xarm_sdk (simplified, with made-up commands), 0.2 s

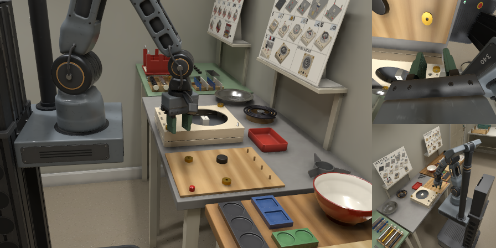R 344 -70 100, 1 0 -100, -94 -33 -1, 39. Base. Camera 178 -964 501, 19 90 -40, 98 -19 5
arm.set_servo_cartesian([344.2, -69.8, 100.2, -179.6, 0.0, -70.7])
arm.set_gripper_position(349)
base.move(0.0, 0.0, 0.0)

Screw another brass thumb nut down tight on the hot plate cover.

arm.set_servo_cartesian([349.7, -89.0, 98.2, -180.2, -0.1, -43.4])
